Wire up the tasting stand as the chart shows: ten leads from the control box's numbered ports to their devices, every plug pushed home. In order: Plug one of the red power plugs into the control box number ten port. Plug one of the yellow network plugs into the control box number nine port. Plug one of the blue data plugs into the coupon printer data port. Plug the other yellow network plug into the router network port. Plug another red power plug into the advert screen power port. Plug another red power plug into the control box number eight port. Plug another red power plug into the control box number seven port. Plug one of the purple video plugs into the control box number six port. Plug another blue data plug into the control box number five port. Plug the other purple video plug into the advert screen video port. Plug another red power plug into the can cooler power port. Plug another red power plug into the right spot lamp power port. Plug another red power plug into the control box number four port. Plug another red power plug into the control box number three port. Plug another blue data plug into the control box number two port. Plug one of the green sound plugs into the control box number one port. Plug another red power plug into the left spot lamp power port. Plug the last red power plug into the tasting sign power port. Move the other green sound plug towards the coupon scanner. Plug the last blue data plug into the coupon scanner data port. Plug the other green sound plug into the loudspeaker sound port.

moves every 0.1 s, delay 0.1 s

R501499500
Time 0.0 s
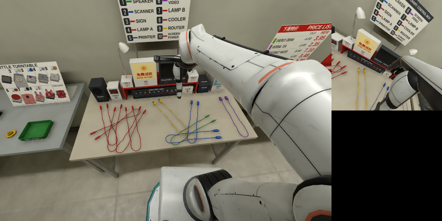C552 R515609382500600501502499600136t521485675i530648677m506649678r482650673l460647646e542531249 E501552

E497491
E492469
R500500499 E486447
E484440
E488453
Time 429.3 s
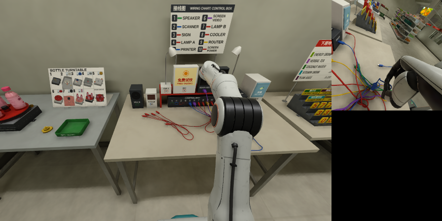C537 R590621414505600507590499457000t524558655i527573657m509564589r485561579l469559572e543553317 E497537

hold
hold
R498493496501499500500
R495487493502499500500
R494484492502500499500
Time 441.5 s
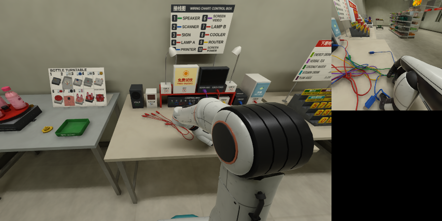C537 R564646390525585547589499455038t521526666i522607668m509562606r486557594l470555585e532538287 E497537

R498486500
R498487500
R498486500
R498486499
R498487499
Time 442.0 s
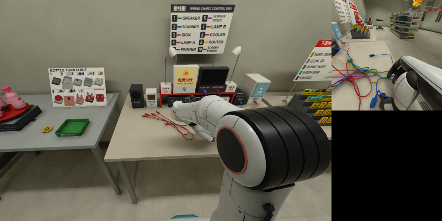C537 R563639390525585547589499455038t521526666i522607668m509562606r486557594l470555585e533537283 E497537

R498487500
R498486500
R498487499
R499492499
hold
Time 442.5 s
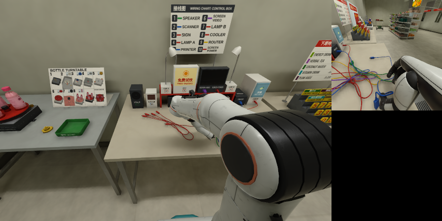C537 R562631389525585547589499455038t521526666i522607668m509562606r486557594l470555585e533536280 E497537

R500499500
hold
hold
hold
hold
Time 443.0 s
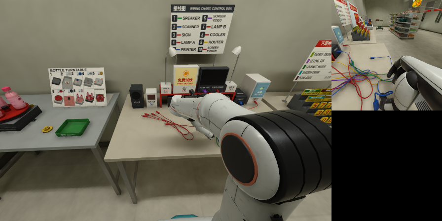C537 R562631389525585547589499455038t521526666i522607668m509562606r486557594l470555585e533536280 E497537

hold
R501508499
R502516499
R502519500
R502518500500500501500
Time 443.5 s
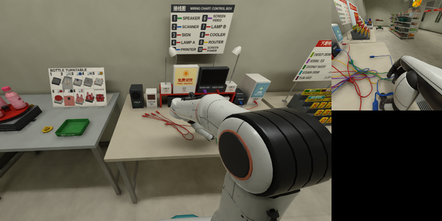C537 R562636389525585547589499455038t521526666i522607668m509562606r486557594l470555585e533536281 E497537

R502517499
R502518499
R502517499
R502516499
R501510499
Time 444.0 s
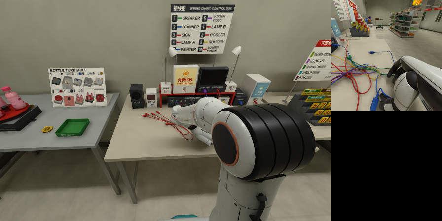C537 R563645390524585547589500455038t521526666i522607668m509562606r486557594l470555585e532537286 E497537

hold
hold
hold
hold
Rt500498504i499503505
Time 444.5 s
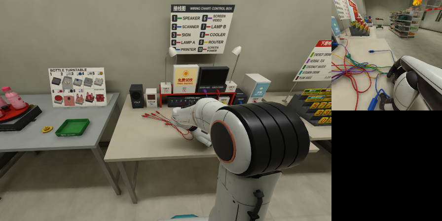C537 R563648390524585547589500455038t521526666i522607668m509562606r486557594l470555585e532538288 E497537

Rt501495509i500504509
Rt499488509i500513508
Rt496485506i501516505
Rt497486502i500514502
Rt500491500
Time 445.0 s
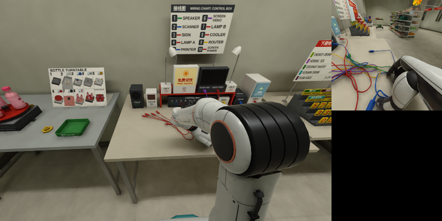C537 R563648390524585547589500455057t520513676i521621678m509562606r486557594l470555585e532538288 E497537

Rt499495500
Rt503498500
hold
hold
hold
